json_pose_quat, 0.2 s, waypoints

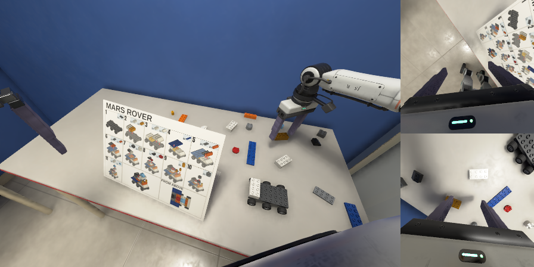R 490 -470 83, -1 1 -100, -6 100 1, 86. L 380 270 310, 0 0 -100, 50 -86 0, 128. Base. Head -15 47. Camera 147 -21 566, 66 -18 -73, -26 -97 0
{"right": {"position": [0.490, -0.470, 0.083], "rotation": [0.003, 0.030, -1.000, -0.005], "gripper": 0.086}, "left": {"position": [0.380, 0.270, 0.310], "rotation": [0.002, 0.966, 0.260, -0.001], "gripper": 0.128}, "base": [0.000, 0.000, 0.000], "head": [-0.262, 0.821]}

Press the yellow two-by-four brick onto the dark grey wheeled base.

{"right": {"position": [0.516, -0.503, 0.069], "rotation": [0.000, -0.048, -0.999, 0.000]}, "head": [-0.260, 0.821]}
